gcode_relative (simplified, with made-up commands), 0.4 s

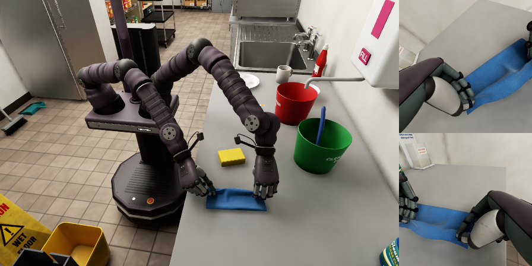R 560 513 19, -1 64 -77, 100 8 6, 0, tips 16 34 141, 15 48 142, 7 36 71, -9 34 62, -23 34 55. L 546 667 20, 1 0 -100, -100 -10 -1, 0, tips 15 -35 140, 21 -48 142, 4 -45 141, -13 -43 136, -27 -45 121. Camera 1064 563 706, -76 -14 -64, -16 99 -2

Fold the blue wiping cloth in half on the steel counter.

T1 G91 G1 X0.0 Y0.0 Z0.0 A0.0 B0.0 C0.0 S22.3
T1 M100 (thumb) -0.6 -25.4 1.4
T1 M100 (index) -0.8 27.0 1.8
T1 M100 (middle) -0.9 -1.9 7.1
T1 M100 (ring) 0.0 -1.2 6.8
T1 M100 (little) 0.1 -1.1 5.8
T2 G91 G1 X0.0 Y0.0 Z0.0 A0.0 B0.0 C0.0 S82.8
T2 M100 (thumb) -0.6 52.1 1.5
T2 M100 (index) 0.3 -46.6 1.3
T2 M100 (middle) -0.3 -41.8 0.5
T2 M100 (ring) 0.5 -39.7 -0.3
T2 M100 (little) -0.2 -44.6 -1.1
